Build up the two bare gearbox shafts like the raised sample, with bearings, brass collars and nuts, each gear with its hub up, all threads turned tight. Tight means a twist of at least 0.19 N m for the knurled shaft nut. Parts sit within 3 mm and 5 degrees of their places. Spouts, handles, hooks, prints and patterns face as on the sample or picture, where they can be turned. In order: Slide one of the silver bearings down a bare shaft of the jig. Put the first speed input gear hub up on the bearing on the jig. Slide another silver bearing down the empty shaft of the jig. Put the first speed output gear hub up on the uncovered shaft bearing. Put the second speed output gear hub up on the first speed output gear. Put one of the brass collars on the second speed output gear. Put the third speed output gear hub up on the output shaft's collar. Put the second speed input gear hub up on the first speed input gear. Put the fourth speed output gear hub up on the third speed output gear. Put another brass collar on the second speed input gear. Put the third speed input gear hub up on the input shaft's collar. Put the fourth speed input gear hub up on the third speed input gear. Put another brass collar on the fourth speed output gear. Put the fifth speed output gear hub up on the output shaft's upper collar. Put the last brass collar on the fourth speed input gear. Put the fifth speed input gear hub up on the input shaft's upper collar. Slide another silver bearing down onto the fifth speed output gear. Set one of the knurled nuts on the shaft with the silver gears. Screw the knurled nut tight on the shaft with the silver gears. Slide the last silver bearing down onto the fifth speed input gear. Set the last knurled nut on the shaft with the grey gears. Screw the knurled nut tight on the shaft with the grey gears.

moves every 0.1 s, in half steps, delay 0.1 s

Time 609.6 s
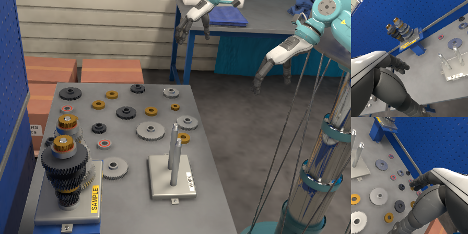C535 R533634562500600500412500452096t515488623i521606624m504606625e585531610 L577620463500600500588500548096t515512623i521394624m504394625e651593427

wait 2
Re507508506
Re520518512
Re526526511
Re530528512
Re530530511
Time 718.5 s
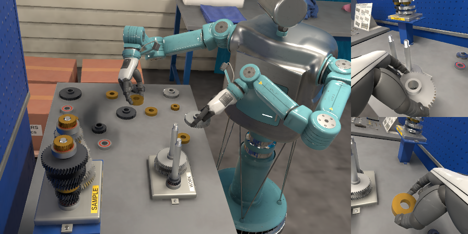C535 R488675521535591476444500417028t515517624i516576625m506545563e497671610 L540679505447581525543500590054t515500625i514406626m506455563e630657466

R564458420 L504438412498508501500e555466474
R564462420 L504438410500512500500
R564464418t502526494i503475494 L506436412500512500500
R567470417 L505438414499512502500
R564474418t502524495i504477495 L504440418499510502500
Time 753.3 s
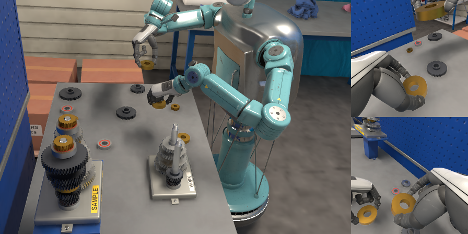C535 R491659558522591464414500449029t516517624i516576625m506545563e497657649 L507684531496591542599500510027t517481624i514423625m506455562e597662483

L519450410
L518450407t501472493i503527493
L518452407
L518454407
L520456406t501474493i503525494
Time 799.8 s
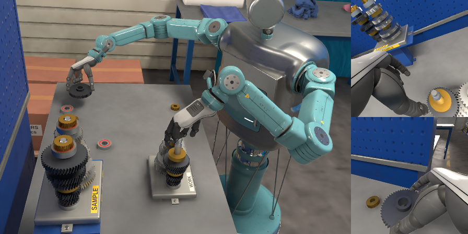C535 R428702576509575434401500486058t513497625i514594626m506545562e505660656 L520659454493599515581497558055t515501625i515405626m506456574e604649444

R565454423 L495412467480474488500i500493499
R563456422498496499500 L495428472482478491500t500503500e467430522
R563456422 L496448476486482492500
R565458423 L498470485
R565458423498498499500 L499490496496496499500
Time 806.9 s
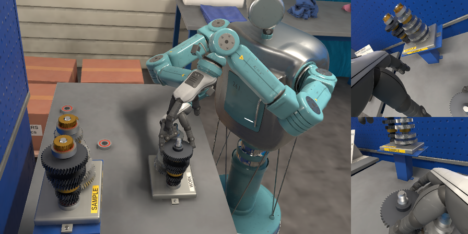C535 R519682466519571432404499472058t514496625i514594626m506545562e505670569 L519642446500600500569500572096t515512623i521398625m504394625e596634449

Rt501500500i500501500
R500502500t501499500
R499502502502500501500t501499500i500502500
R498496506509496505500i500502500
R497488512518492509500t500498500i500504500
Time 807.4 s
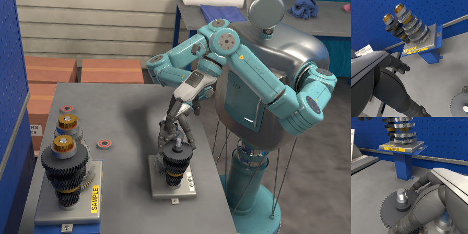C535 R519682466519573434404498471063t515493624i514597626m506545562e505669569 L519642446500600500569500572096t515512623i521398625m504394625e596634449

R492478523524490511500i500503500
R486468536528486512500i501504499m500499504
R477458552531486515500i501503499m500499506
R470456564531486515500t500501500i501502499m500501507e470442527
R459464572531486515500t501500500m500500506e468448539
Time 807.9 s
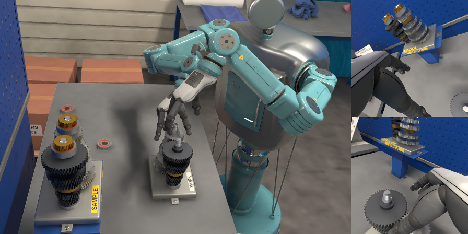C535 R514673478515589456409496459065t515491624i515599626m506544568e499657572 L519642446500600500569500572096t515512623i521398625m504394625e596634449

R449480571532486513500m500500505e472460542
R442508559532486513500t500499500m500499504e479478540
R441536546531486515500e484494535
R452560530529486514500e490504520
R466572517529488514500m500500501
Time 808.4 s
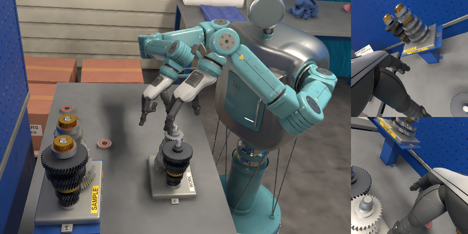C535 R499681494506599487416498446065t515491624i515598626m506543574e494652581 L519642447500600500569500572096t515512623i521398625m504394625e596634449

R480566505528490512500
R494552500522490510500
R500530500
R500510500503498503500
hold
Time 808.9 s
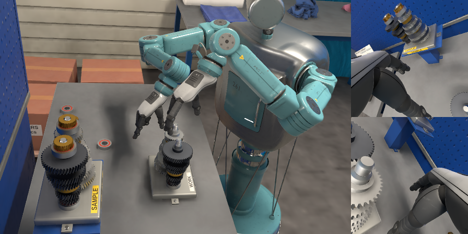C535 R497690495500600501419500441065t515491624i515598626m506543574e495654579 L519642447500600500569500572096t515512623i521398625m504394625e596634449

hold
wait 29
Ri501505499m500500505
Rt500499500i503506499m499504523
Rt500498499i505507498m498526543
Rt500497499i505505499m498551544
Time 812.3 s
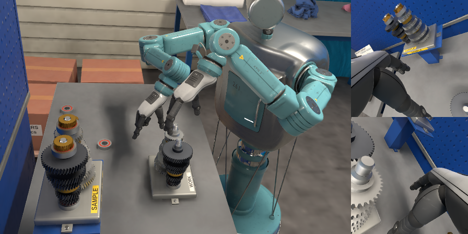C535 R497690495500600500419500441068t515490624i517602625m506544590e495654579 L519642446500600500569500572096t515512623i521398625m504394625e596634449

Rm499557526
Rm500534507
Rm500518499
hold
hold
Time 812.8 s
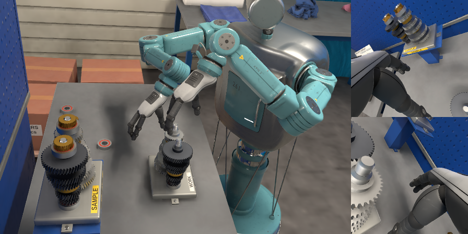C535 R497690495500600500419500441096t515488623i521606624m504603625e495654579 L519642446500600500569500572096t515512623i521398625m504394625e596634449

hold
hold
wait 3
R487504509502500494500t500507501i500494501m500497500
R474508520503500488500t500513501i500488501m500491500
R455512533502500484500t500516501i500485501m500487500
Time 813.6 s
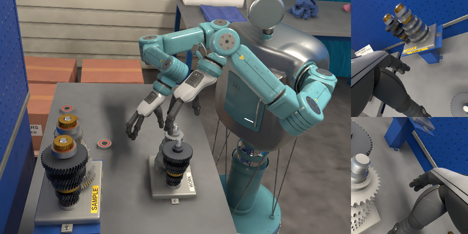C535 R495690497504600501419504441092t515494624i521599625m504603625e494655581 L519642446500600500569500572096t515512623i521398625m504394625e596634449

R442514544503500482500t500513500i500488500m500487500
R429516555503500480500t500506500i500489500m500488500
R422520563503498480500t500506500i500495500m500495500e484504564
R417520566503500482500i500496500m500495500e487502563
R417518566503500482500t500505500m500499500e491502554
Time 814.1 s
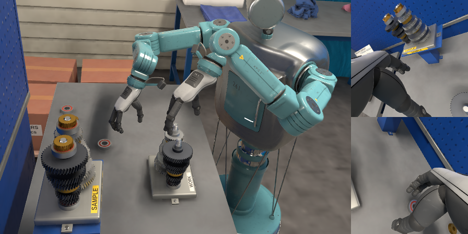C535 R475695513523597504422521441062t515509624i521584625m504587625e490657596 L519642447500600500569500572096t515512623i521398625m504394625e596633449

R419520567504500485500t500512500i500493500m500496500e493504546
R420520565503500488500t500501500i500499500m500499500e495502540
R419520567502500492500i500501500m500498500
R419518567t500495500
R421518567t500497500
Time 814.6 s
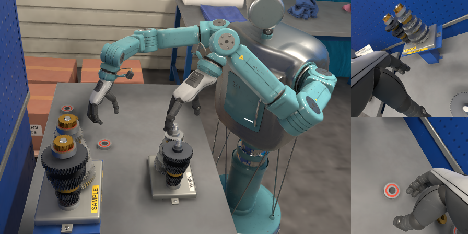C535 R453700531531595506424528441058t515511624i521583625m504584625e489658607 L519642446500600500569500572096t515512623i521398625m504394625e596634449

R422520565499500504500
R422520565498500508500
R423520566497500510500
R425522566498502514500
R425522566497502518500
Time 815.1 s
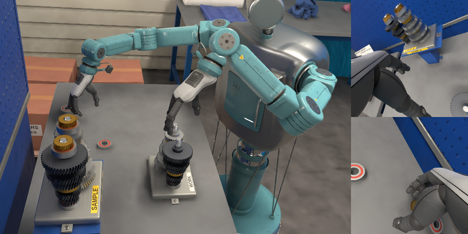C535 R435706547524597505422522441058t515510624i521583625m504584625e489659614 L519642446500600500569500572096t515512623i521398625m504394625e596634449

R426524564497500520500e503502526
R428528565497500520500
R437528555497502520500
R450530546497502520500
R467528530497500518500
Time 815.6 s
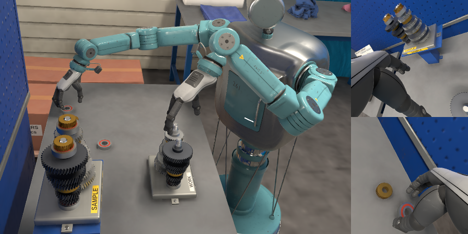C535 R417713563507600501419506441059t515510624i521583625m504584625e490662619 L519642446500600500569500572096t515512623i521398625m504394625e596633449

R483524518498500514500
R494514507
R499504502499500504500
R501500498499500502500
hold
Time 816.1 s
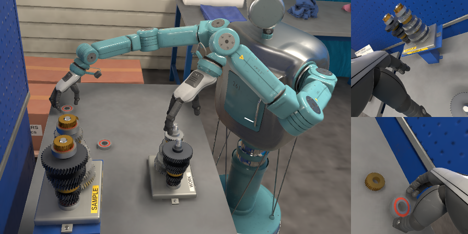C535 R414716565500600500419500441059t515510624i521583625m504584625e491664622 L519642446500600500569500572096t515512623i521398625m504394625e596633449

hold
hold
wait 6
R500512500
R500524500t500503500i500497500m500497500
R500522500t500509500i500492500m500492500
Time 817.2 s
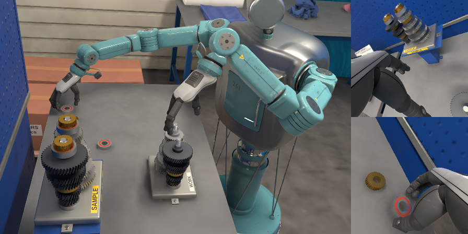C535 R414718565500600500419500441058t515510624i521583625m504584625e491665621 L519642446500600500569500572096t515512623i521398625m504394625e596633449

R500512500t500512500i500488500m500488500
R500506500t500504500i500498500m500499500
Rt501515497i500491498m500497499
Rt503530492i499482496m500493498
Rt504538487i499475493m500488496
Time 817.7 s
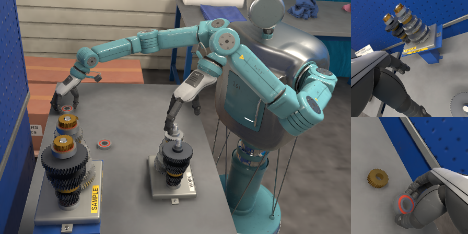C535 R414720565500600500419500441042t515519624i521576625m504577625e491665621 L519642446500600500569500572096t515512623i521398625m504394625e596633449

Rt504536488
Rt504538487i500471492m501486497
Rm501486497
R500500500t504537487i499472492
R502492499t504535489i498476494m500488497
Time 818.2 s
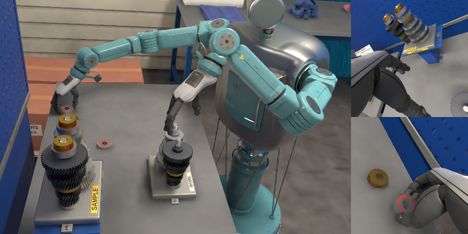C535 R414720565500600500419500441041t515519624i522575625m504575625e491665621 L519642446500600500569500572096t515512623i521398625m504394625e596633449

R508482494500496500500t503532490i498478494m500490497
R519466485500494500500t503529492i499480496m500491498
R535456472500494500500t503526493i499482496m501492498
R551446460500494500500t503525494
R563440451500494500500t503523494i499483496e498476520
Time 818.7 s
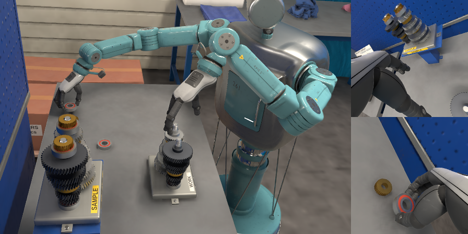C535 R421711559500600500422500438041t515519624i521576625m504575625e491663625 L519642446500600500569500572096t515512623i521398625m504394625e596633449

R569438445498494499500m500493498
R572442443501492498500t502524494m500492498
R574446442501492498500t502527493i499480496m500491498
R575448440500494500500t502530492i499479495m500490497
R577450441498494499500
